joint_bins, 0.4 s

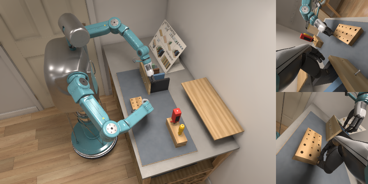R joints 53 65 -63 101 100 -51 -49, 443 -260 63, 1 5 -100, 34 94 5, 0, tips 18 37 106, 19 53 108, 7 44 67. L joints 107 6 -117 74 116 -29 -41, 554 -77 162, 32 0 -95, 2 100 1, 36, tips 15 -22 124, 21 -72 125, 4 -73 125. Torso joints 325. Base. Camera 198 -1000 1219, 16 61 -78, 97 -26 0

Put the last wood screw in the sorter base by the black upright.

135 130 130 141 118 125 137 1 128 128 128 128 128 128 128 128 129 128 128 128 128 128 128 128 96 128 128 128 128 128 128 128 128 128 128 128 128 128
